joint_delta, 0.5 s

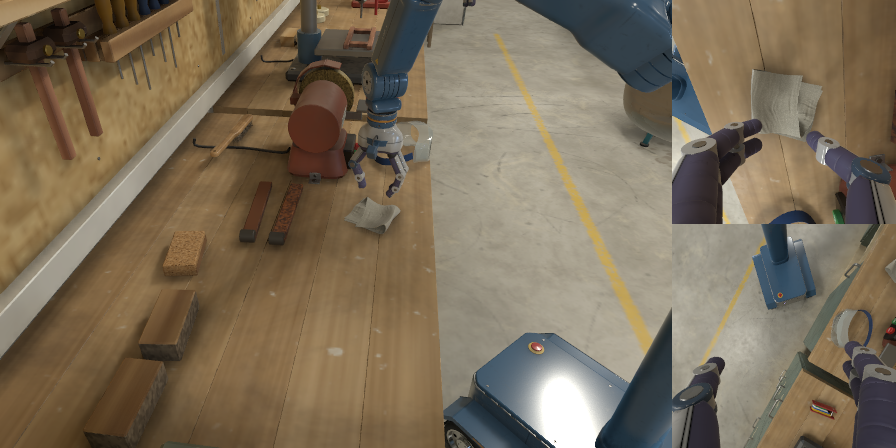R joints 127 -13 38 10 -102 -66, 620 -93 1230, -25 0 -97, 23 97 -6, 126, tips 0 -75 146, 12 74 147, -12 74 147. L joints 132 39 105 -55 -31 -130, 480 398 927, 1 0 -100, 85 52 1, 48, tips 0 33 146, 12 -32 147, -12 -32 147. Torso joints 822. Camera -186 1029 1491, 64 -49 -59, -61 -79 0

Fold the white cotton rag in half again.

R501500501500501500500t500500500i500500500m500500500 L504499512490502515501t500501500i500499500m500499500
